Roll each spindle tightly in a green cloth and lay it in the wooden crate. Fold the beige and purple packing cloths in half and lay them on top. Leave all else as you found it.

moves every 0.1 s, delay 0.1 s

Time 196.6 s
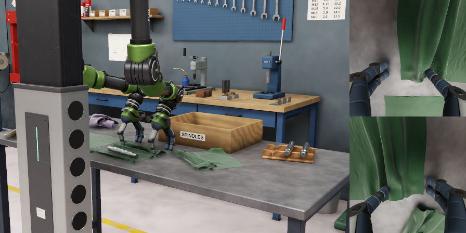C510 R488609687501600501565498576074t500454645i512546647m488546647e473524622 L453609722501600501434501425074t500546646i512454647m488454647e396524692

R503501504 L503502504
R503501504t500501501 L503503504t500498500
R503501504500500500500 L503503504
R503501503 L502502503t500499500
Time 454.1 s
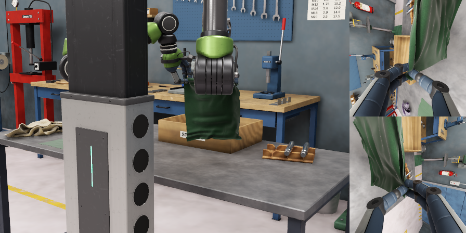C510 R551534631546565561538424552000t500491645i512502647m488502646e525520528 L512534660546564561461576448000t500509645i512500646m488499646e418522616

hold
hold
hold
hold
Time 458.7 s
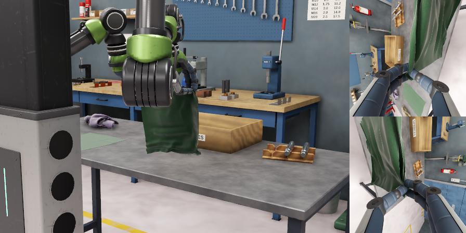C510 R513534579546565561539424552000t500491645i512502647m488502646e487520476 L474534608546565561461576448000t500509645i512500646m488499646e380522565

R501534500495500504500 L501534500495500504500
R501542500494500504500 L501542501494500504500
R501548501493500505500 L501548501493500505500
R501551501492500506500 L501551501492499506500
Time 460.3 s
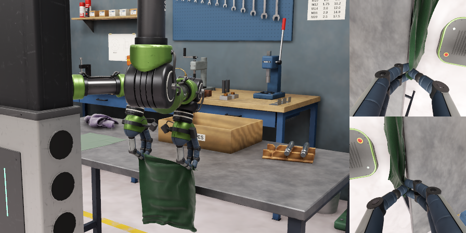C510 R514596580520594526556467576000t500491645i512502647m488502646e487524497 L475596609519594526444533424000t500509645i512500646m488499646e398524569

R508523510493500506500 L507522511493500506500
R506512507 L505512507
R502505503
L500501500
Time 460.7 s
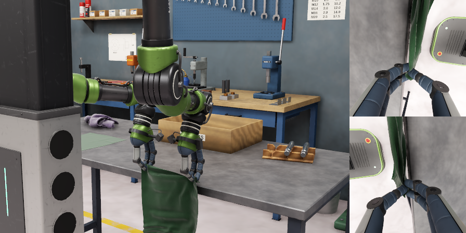C510 R516605583513598517559479578000t500491645i512502647m488502646e491524509 L477605612512598517442521422000t500509645i512500646m488499646e408524574

hold
hold
hold
hold
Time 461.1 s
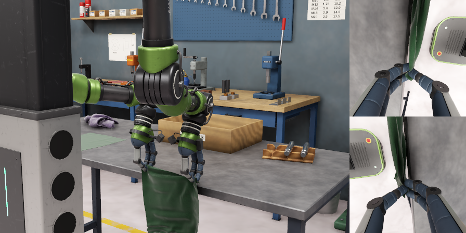C510 R516605583512598517559479578000t500491645i512502647m488502646e491524509 L477605612512598517442521422000t500509645i512500646m488499646e409524575

hold
hold
hold
hold
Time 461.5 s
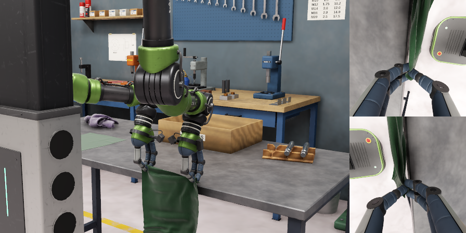C510 R516605583512598517559479578000t500491645i512502647m488502646e491524509 L478605613512598517442521422000t500509645i512500646m488499646e409524575

hold
hold
hold
hold
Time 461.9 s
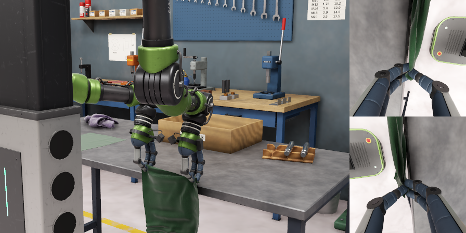C510 R516605583512598517559479578000t500491645i512502647m488502646e491524509 L478605612512598517442521422000t500509645i512500646m488499646e409524575

hold
hold
hold
hold
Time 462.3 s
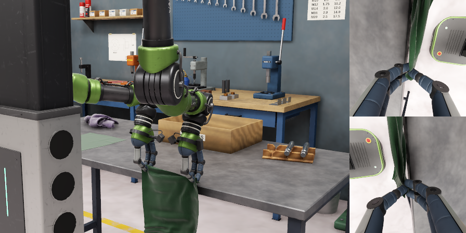C510 R516605583512598517559479578000t500491645i512502647m488502646e491524509 L478605612512598517442521422000t500509645i512500646m488499646e409524575

hold
hold
hold
B501500500
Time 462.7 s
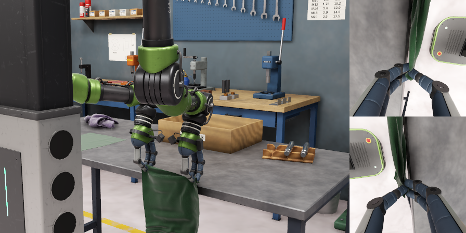C510 R516605583512598517559479578000t500491645i512502647m488502646e491524509 L478605612512598517442521422000t500509645i512500646m488499646e409524575

B506500500
B514500500
B524500500
L501501502499500500500 B534500500
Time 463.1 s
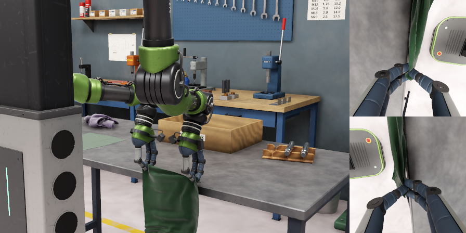C510 R517605585513598517559479578000t500491645i512502647m488502646e493524511 L479605614512598517442521422000t500509645i512500646m488499646e411524577

B542500500
B549500500
B554500501
B558500501
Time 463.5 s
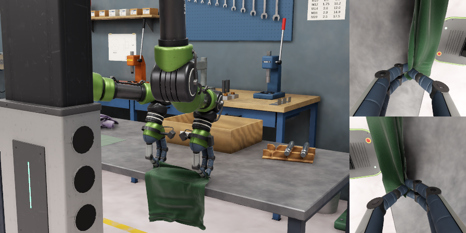C510 R527605598513598517559479578000t500491645i512502647m488502646e502524524 L488605627512598517442521422000t500509645i512500646m488499646e420524590

B560500500
B560500500
B559500500
B557500501
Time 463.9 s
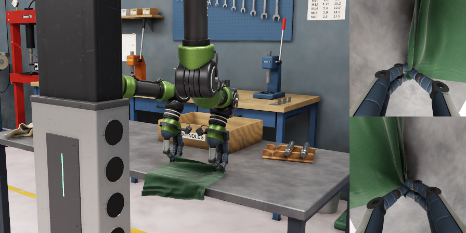C510 R540605615512598517559479578000t500491645i512502647m488502646e517524544 L501605644512598516442520421000t500509645i512500646m488499646e435524609

B553500500
B548500500
B541500500
B533500501
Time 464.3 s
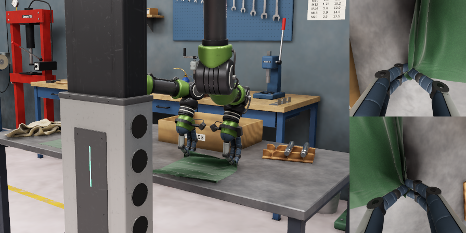C510 R554605634512598517558479578000t500491645i512502647m488502646e530524561 L515606663512598516442520421000t500509645i512500646m488499646e448524626

B524500500
B514500500
L499498498
hold
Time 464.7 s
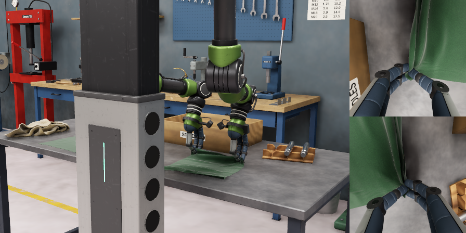C510 R561606644512598517558479578000t500491645i512502647m488502646e537524569 L523606673512598516442520421000t500509645i512500646m488499646e454524635

hold
hold
hold
hold
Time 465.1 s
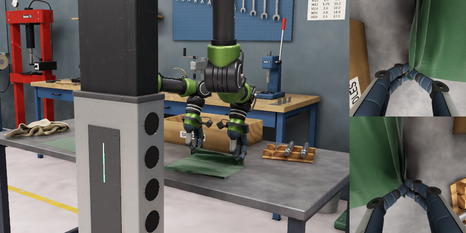C510 R561605643513598517558479578000t500491645i512502647m488502646e537524570 L522605672512598517442521421000t500509645i512500646m488499646e454524635

hold
hold
hold
hold
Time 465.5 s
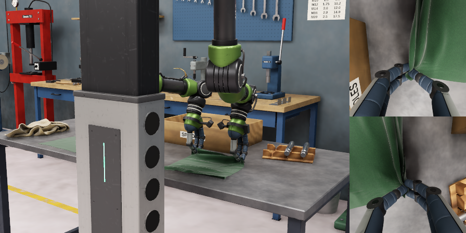C510 R562605644512598517558479578000t500491645i512502647m488502646e537524570 L523605673512598516442520421000t500509645i512500646m488499646e455524635

hold
hold
hold
R500502500497500502500 L500503500497500502500
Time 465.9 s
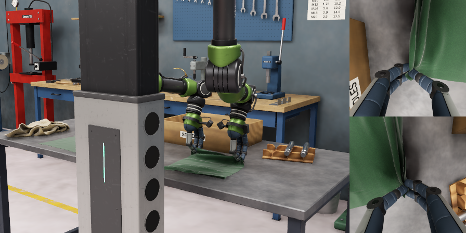C510 R561605644512598517558479578000t500491645i512502647m488502646e537524570 L523605673512598517442521421000t500509645i512500646m488499646e454524635

R500505500494500505500 L500505500494501505500
R500507500491500507500 L500507500491501507500
R500509501490500508500 L500508501490500507500
R500508501491500506500 L500508500491500506500
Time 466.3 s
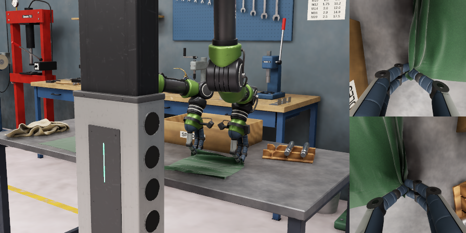C510 R561607644509599512559485579000t500491645i512502647m488502646e538524574 L523607673508599511441514421000t500509645i512500646m488499646e458524638

R500506500493500505500 L500506500493500505500
hold
R499501499 L499501499
R499501498
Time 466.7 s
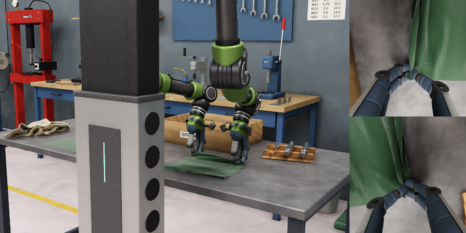C510 R562609644502600503560496580000t500491645i512502647m488502646e541523581 L523609673502600503440503420000t500509645i512500646m488499646e464522642

L499501499
hold
hold
R501501501t500515492i500488493m500490494 L501501502t500484492i500511494m500512494
R502501503t500499498i500505499m500506499 L502501504t500500498i500493499m500494499
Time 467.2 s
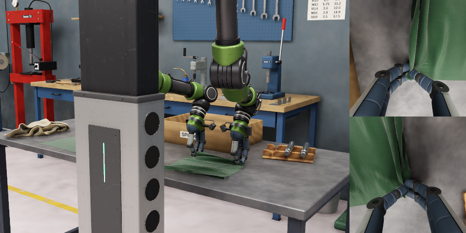C510 R561609644502600503560497580000t500491645i512502647m488502646e541523581 L523609673502600502440503420000t500509645i512500646m488499646e464522642

R504501506t500481501i500524500m500525501 L504501506t500519501i500474501m500476501
R505501507t500476501i500529500m500531501 L505501507t500524502i500468501m500471501
R506500508t500474502i500532500m500531501 L506500507t500528501i500468500m500467500
R506501507t500479500i500519500m500524499 L505501507t500522500i500480499m500474498
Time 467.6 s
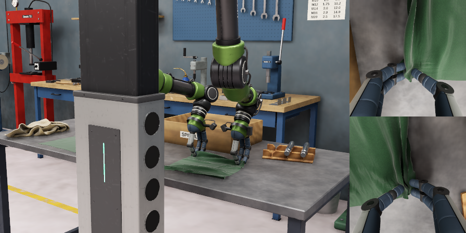C510 R562609645502600503560497580011t500484644i512512646m488513646e542522583 L524609674502600502440503420010t500516644i512488646m488489646e466521643

R505501506t500484500i500508500m500514499 L504501506t500517499i500493499m500490499
R504501505t500488500i500501500m500501500 L504501506t500512500i500500501m500500501
R504501504m500495501 L503501505t500507500i500502501m500504501
R503501503t500497501i500499500m500493501 L503500503t500502501
